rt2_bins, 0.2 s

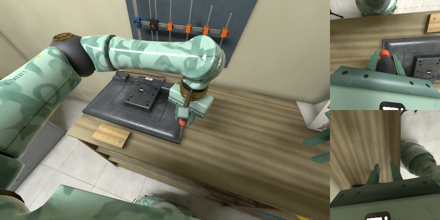R 355 -328 968, -1 1 -100, -100 0 1, 30. L 413 -3 918, -5 5 -100, 40 91 3, 35. Base. Head 11 53. Camera 183 14 1262, 59 12 -80, 20 -98 0

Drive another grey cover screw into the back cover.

0 128 128 128 128 128 128 186 129 128 128 127 128 44 255 128 128 128 128 128
